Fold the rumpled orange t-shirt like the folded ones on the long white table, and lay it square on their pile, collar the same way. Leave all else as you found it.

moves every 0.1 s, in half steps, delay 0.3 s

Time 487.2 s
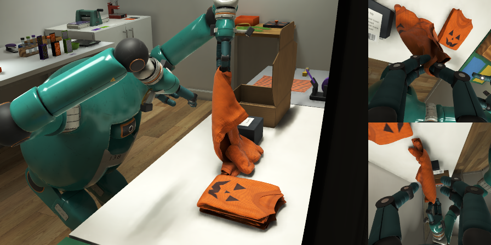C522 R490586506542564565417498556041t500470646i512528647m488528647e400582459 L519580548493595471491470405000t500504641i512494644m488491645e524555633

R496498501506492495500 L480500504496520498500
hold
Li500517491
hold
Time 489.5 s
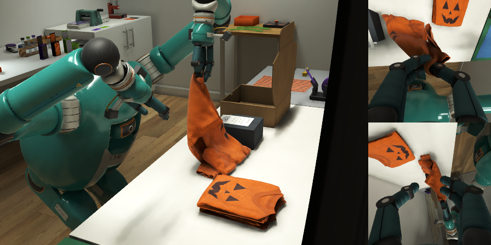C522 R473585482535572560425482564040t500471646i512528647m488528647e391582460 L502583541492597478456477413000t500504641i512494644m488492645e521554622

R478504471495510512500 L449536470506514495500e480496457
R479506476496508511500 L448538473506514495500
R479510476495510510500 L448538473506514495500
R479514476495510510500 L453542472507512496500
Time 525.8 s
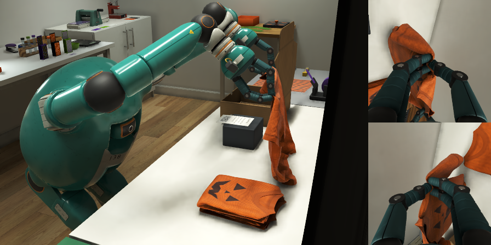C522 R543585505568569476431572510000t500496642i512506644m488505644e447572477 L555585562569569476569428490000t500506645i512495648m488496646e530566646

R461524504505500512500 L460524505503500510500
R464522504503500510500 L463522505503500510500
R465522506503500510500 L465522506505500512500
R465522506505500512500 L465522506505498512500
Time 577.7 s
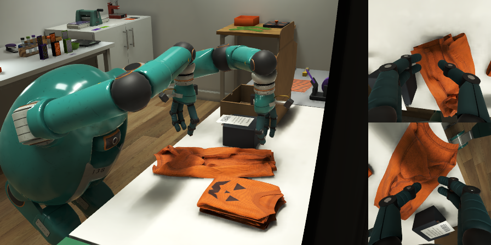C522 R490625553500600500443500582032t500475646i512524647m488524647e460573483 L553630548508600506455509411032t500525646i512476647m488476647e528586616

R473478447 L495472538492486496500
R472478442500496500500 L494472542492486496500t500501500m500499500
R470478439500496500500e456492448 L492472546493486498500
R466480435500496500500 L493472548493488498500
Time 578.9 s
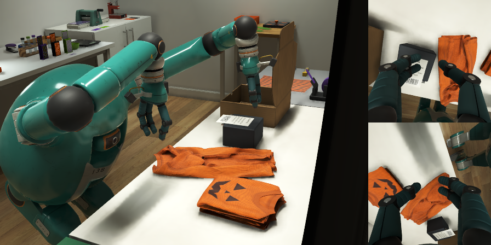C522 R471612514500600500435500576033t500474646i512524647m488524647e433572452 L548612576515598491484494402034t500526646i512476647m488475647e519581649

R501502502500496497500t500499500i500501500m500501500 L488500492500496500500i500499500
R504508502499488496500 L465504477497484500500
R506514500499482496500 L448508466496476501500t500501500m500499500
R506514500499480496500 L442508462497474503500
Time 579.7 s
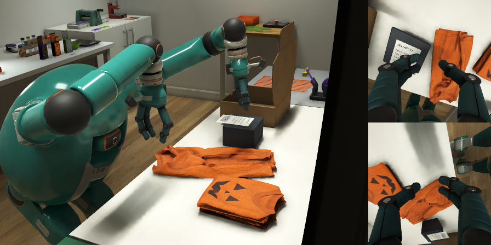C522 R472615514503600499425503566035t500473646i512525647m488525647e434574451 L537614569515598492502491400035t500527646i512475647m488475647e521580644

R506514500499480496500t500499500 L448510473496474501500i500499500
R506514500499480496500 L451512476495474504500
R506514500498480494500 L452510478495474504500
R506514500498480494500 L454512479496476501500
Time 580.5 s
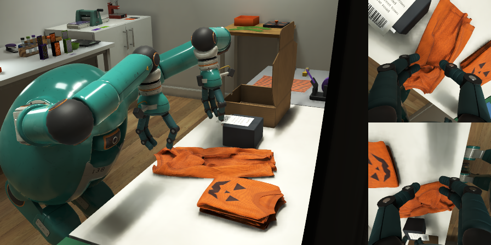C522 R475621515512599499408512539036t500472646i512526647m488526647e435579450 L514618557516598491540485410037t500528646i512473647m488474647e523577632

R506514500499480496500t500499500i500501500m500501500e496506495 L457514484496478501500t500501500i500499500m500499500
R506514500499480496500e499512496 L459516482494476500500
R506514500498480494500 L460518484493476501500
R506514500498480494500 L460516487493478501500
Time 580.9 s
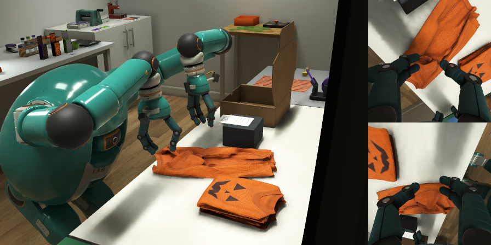C522 R476624515516599500404516523038t500472646i512527647m488527647e434581449 L505621553518598490556481419038t500529646i512473647m488473647e523574626

R506514500498480494500i500501500m500501500 L461516488494478500500i500499500
R506514500499480496500 L464518488496476501500
R504514499499480496500t500499500 L465520490496476501500
R506514500498480494500 L464520491493476501500
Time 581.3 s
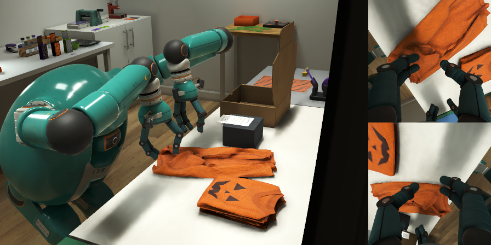C522 R478627515520598501402520507040t500471646i512528647m488528647e434584448 L496625550520597488569478431040t500529646i512472647m488472647e524573619

R506512500498478494500 L465520493493478501500t500501500m500499500
R506514500499478496500 L466520494494478500500
R504512499499484496500 L475516495496482501500
L489508499498490501500
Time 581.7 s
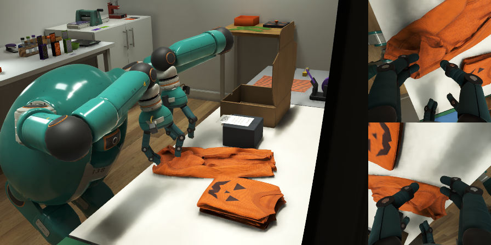C522 R479630515523597503403524491041t500470646i512528647m488528647e434587447 L488629547522597488581475446040t500529646i512472647m488472647e523572611

hold
hold
L500500500
B497502500
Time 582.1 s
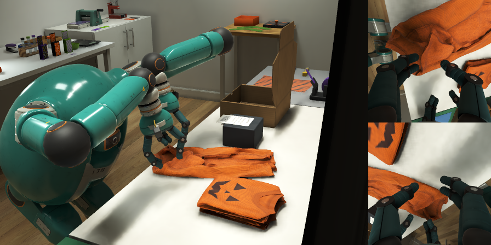C522 R480632515525597505405526482041t500470646i512528647m488528647e433588446 L484632547523597488586474456041t500530646i512472647m488471647e522571607

B486507500
B472514500
B462519500
B460520500
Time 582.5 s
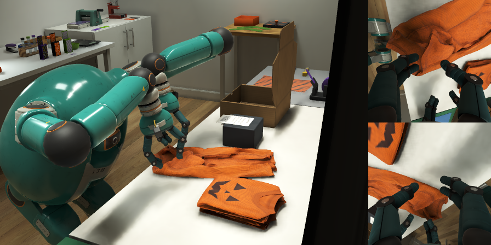C522 R479632516525597505405526482041t500470646i512528647m488528647e431588448 L483632547523597489586475456042t500530646i512472647m488471647e521571609

L500500500 B467516500
B480510500
hold
hold
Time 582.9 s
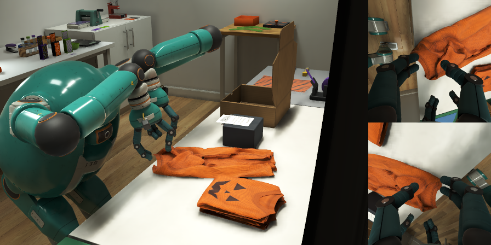C522 R469632531526597505405526482041t500470646i512528647m488528647e421588463 L473632563523597488586474456042t500530646i512472647m488471647e511571624

hold
hold
hold
hold
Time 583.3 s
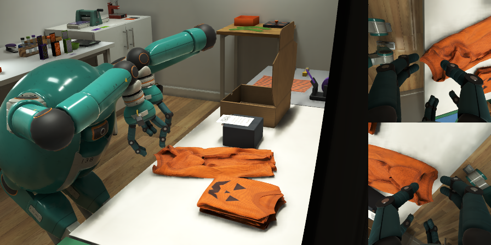C522 R467632534525597505405526482041t500470646i512528647m488528647e420588464 L471632565523597488586474456042t500530646i512472647m488471647e510571625

hold
R500512500 L502512499
R498524501 L502524499
R498530501 L500528497
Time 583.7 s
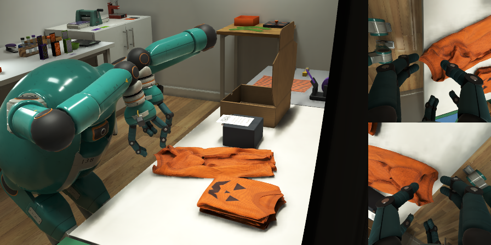C522 R467632534525597505405526482041t500470646i512528647m488528647e420588464 L471632565523597488586474456042t500530646i512472647m488471647e510571625

R500530500 L500528497
R499528498 L502528499
R499528498 L502528499t500499500
R500530500 L502528499
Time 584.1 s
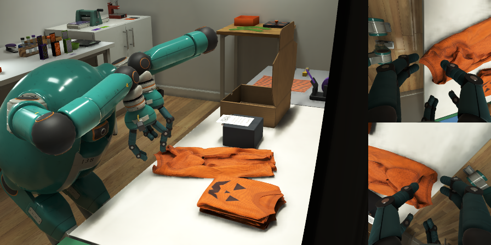C522 R467637534525597505405526482041t500470646i512528647m488528647e421592464 L471637565523597488586474456042t500530646i512472647m488471647e511575624

R498530501t500501500 L502528499
R498528501 L500528497
R500526500t500503500i500497500m500497500 L500526497t500499499i500502499m500501499
R502516499t500505499i500495499m500496499 L503516497t500495499i500504499m500504499
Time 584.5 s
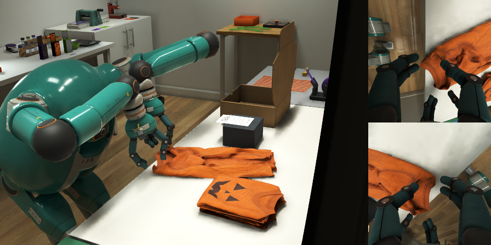C522 R467644534525597505405526482041t500470646i512528647m488528647e421596463 L472644565523597489586474456041t500529646i512472647m488471647e512579622

R503506500t500503500i500496500m500497500 L503506497t500496500i500504500m500504500
R503502500t500506499i500496499m500496499 L503502497t500495499i500504499m500504499
R503502500t500512497i500491498m500490498 L504500499t500486496i500511497m500511497
R503502500t500501500i500499500m500499500 L504500499t500499500i500501500m500502500
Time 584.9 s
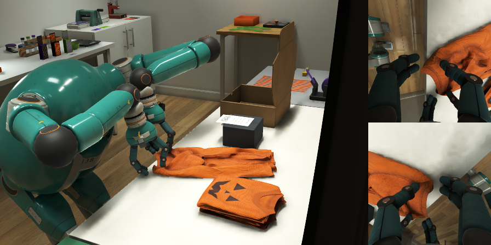C522 R467648534525597505405526482035t500474645i512525647m488526646e421598463 L472648564523597488586474456036t500527645i512474646m488473646e513581621

R504500502t500507498i500494499m500494499 L503502497t500491497i500508498m500508498
R504500502t500499502i500499501m500499501 L503502497t500482492i500515495m500515495
R503502500t500503500i500498500m500498500 L504502499t500473487i500522492m500521492
R503502500t500511496i500491497m500491497 Li500518493m500518493
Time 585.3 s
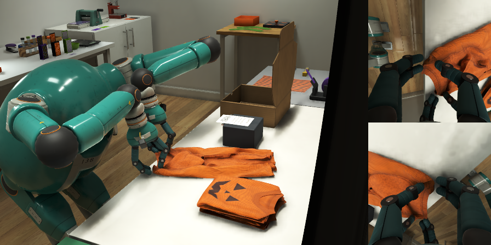C522 R468649534525597505405526482023t500480644i512520646m488520646e422598463 L473648564523597488586474456022t500519644i512480645m488480645e513581621

R503502500t500503501i500496501m500497501 L503500497t500488495i500512496m500512496
R504502502t500501502i500498501m500498501 L503502497t500493499i500508498m500509498
Rt500499503i500499502m500499502 L503502497t500492498i500509497m500509497
R503500500t500502501i500496501m500497501 L504502499t500491496i500511496m500511496
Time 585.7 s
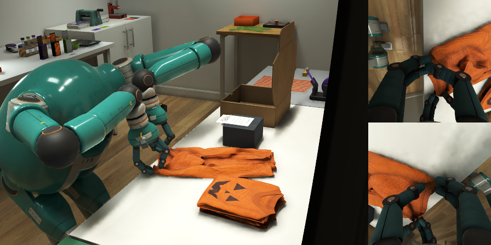C522 R468649534525597505405526482010t500488643i512514645m488515644e422598464 L474649563523597488586474456000t500498635i512497640m488496640e513582622

R504500499t500505500i500495500m500496500 Lt500490495i500512495m500513495
R506502500t500505500i500494500m500495500 L503502497t500488494i500514494m500514494e497492500
Rt500505500i500494500m500495500 L503500497t500487492i500514493m500514493e498494501
Rt500505500i500494500m500495500 Lt500486492i500515493m500515493
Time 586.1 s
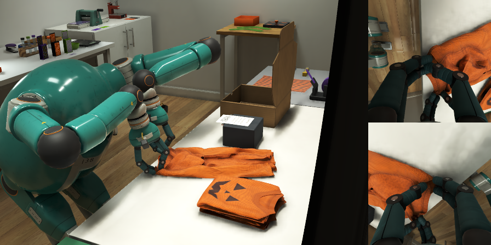C522 R469649534525597505405526482008t500488646i512512647m488513647e423599464 L474649563523597488586474456000t500498637i512498642m488497642e513582622

Rt500505500i500494500m500495500 Li500515492
Rt500505500i500494500m500495500 Lt500486491m500515492
Rt500505500m500494500 Lt500485491i500516492m500516492
Ri500496499m500493499 Lt500485490
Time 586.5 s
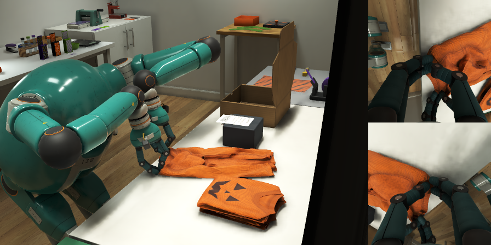C522 R470649534525597505405526482000t500494646i512506647m488508647e423599464 L475649562523597488586474456000t500497638i512499643m488498643e513582622

Rt500514492i500488494m500488494
Rt500526484i500479488m500479488 Lt500484490i500516491m500516491
Rt500531478i500473484m500476485
hold
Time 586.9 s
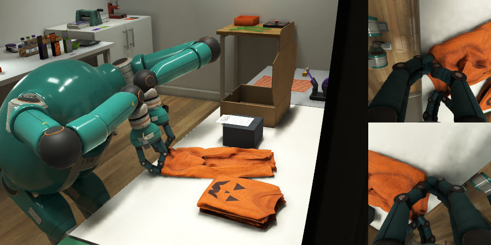C522 R470649534525597505405526482000t500497646i512503648m488503647e423599464 L475649562523597488586474456000t500497639i512499644m488499644e513582622

Lt500484489i500517491m500517491
Rt500522483i500482488m500482489
Rt500518486i500485490m500485491
Lt500483489i500517490
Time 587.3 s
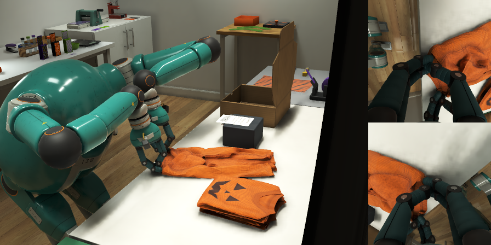C522 R470649534525597505405526482000t500508640i512492643m488495642e423599464 L475649562523597488586474456000t500497639i512499644m488499644e513582622

Rt500517487i500486491 Lm500517490
Rt500516488
hold
Rt500515489 Lt500483488
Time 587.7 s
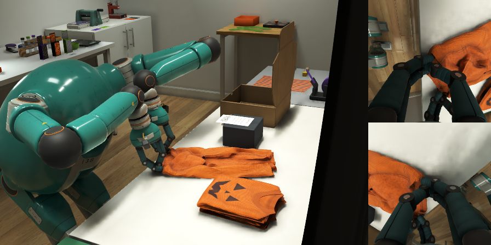C522 R470649534525597505405526482000t500510640i512492642m488494642e423599464 L475649562523597488586474456000t500497640i512500644m488499644e513582622

hold
hold
hold
hold
hold
Rt500515488
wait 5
R497496500500498503500t500515489m500486491 L498498501501500502500
R494494500500498506500t500511493i500490494m500490494 L494494502501500504500t500488492i500513493m500513493
R493492498500500506500t500497499i500506500m500505500 L494492502502500506500t500502501i500500499m500501499
R494492500500500506500t500486506i500510503m500508503 L494492502504500505500t500512505i500492502m500493502
R494492500498500507500t500478506i500518504m500517504 L496492501504500505500t500520505i500486502m500486502
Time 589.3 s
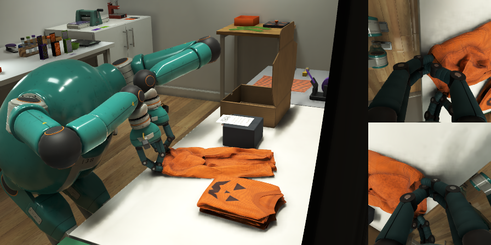C522 R469649534524597505405524481000t500510640i512492642m488494642e423598464 L475649563522597489586475456000t500497640i512500644m488499644e513581622

R497492500t500484507i500511504m500509504 L498492501502500506500t500514505i500492502m500493502
R500492500498500504500t500480506i500519504m500517504 L500492500502500506500t500516503i500488501m500489501
R500492500500500506500t500485506i500511504m500509504 L500492500502500506500t500506501i500495500m500495500
R500492500500500506500t500479507i500519505m500517505 L500492500t500508500i500492500m500491500
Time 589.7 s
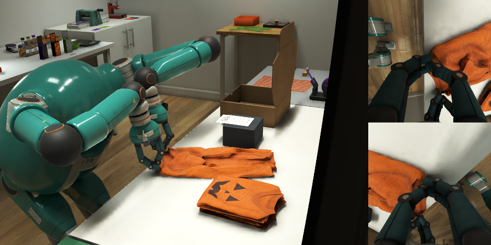C522 R468647534519598504404520481000t500507639i512496642m488498642e424597465 L473647563518598491587480455002t500509644i512490646m488490646e513581623

R503492500500500506500t500484507i500512506m500511505 L500492500503500503500t500504500i500496500m500496500
R503492500500500506500t500478507i500521506m500520505 L502492499504500505500t500507500i500493500m500493500
R502492499500500506500t500483507i500512506m500512506 L502492499502500506500t500504500i500496500m500496500
R502490499498500504500t500478507i500521506m500521506 L501492502502500506500t500506500i500493500m500494500
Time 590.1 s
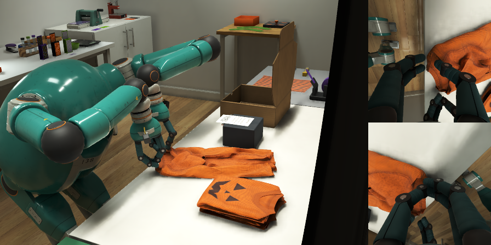C522 R468645534516599503403516481000t500505638i512497641m488497642e425596466 L473645563515599492588484455021t500520645i512482646m488482646e513580624

R503490500497500505500t500483507i500514506m500514506 L503490500i500496500
R504490499498500507500t500477506i500523506m500523506e508488506 L503490500503500503500t500506500i500494500m500494500
R504492499500500506500t500483507i500517507m500516507e504488505 L504492499502500506500t500504500e498496504
R506490498498500504500t500475507i500526507m500525507 L503492497502500506500t500505500i500494500m500494500
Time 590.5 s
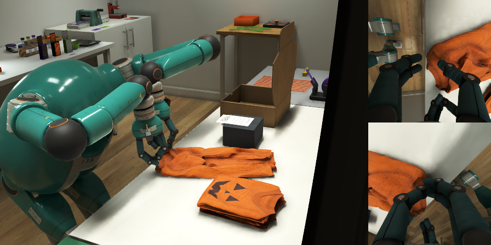C522 R468643534512599502403512481000t500504637i512497641m488497641e427595467 L473643563510599494588488455033t500526645i512476646m488476647e513580625

R506492498498500504500t500468508i500530508m500534508 L503492497503500503500i500496500m500496500
R503498497t500466508i500538509 L503496500503500503500
Rt500466508
Rt500482502i500518502m500517502
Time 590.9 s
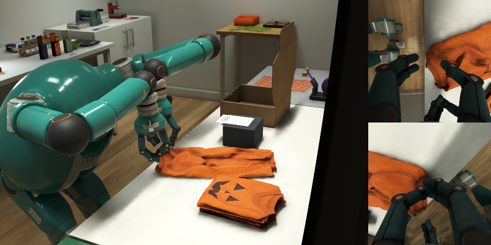C522 R469641534508600501402508481000t500503636i512496639m488496639e428593469 L474641563507600496589492454045t500531645i512470647m488470647e513580626

Rt500492501i500507500m500508501
Ri500502499m500504500 L500502500
R502506499501502502500 L501508502500498500500
R502514499501504502500t500501500i500499499m500500499 L501514502
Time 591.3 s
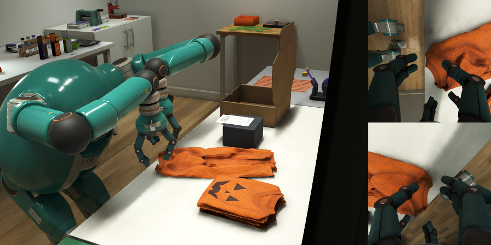C522 R469641533507600501402507481049t500466645i512533648m488532648e428592469 L474641563506600497589493454048t500533645i512468647m488468647e513580626

R504518499500504503500 L503516503501496502500
R504516499500504503500m500499500 L503516503501496502500
R502516499m500499500 L503516503500496503500
R502516499498502501500t500501501 L503516503500496503500
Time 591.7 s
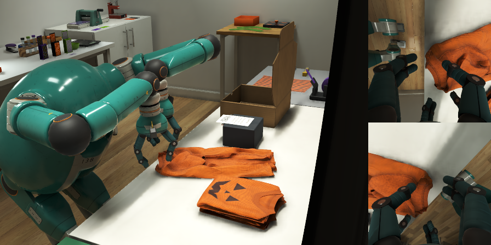C522 R470643533506600501402506483051t500465645i512533647m488533647e428594469 L475643563506600497589494455048t500533645i512468647m488468647e514581626

R503516497498504501500t500502501i500499500 L503516503501496502500
R504516499501504502500 L501516502
R503516497501504502500t500501500 L503516500501498502500
R502516499498504501500 L504514502501496502500
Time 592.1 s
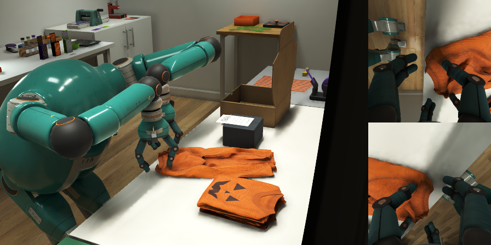C522 R470646533505600500401505485050t500466645i512533647m488533647e429596469 L475646564504600498591495458048t500533645i512468647m488468647e514583627

L501508502
hold
R502500499
hold
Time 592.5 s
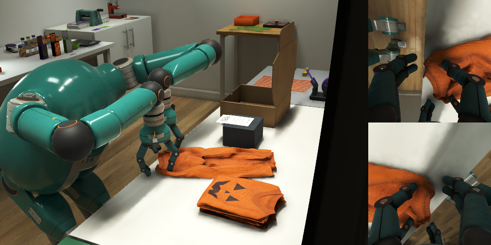C522 R471650533504600500401504488048t500467646i512532647m488533647e430598469 L476649564503600499592497460048t500533645i512468647m488468647e515585627

hold
hold
Rt500502500i500498500m500498500 L503500500t500498500i500501500m500501500
Rt500508499i500494499m500493499 Lt500492499i500506499m500506499
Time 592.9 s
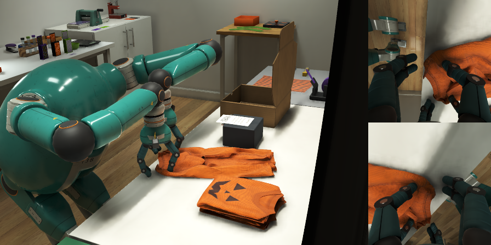C522 R471650532504600500401504488048t500467646i512532647m488533647e430598469 L476649564503600499592497461048t500533645i512468647m488468647e515585627

R503502500t500502499i500498499m500498499 Lt500495500i500505500m500505500
Rt500511497i500491498m500491498 L502500499t500494499i500505499m500505499
Rt500502500i500497500m500497500 Lt500485496i500512498m500512498
R503500500t500503501i500497501m500496501 L502500499t500496501i500504501m500504501
Rt500501502i500497501m500497501 L502500499i500503501m500503501
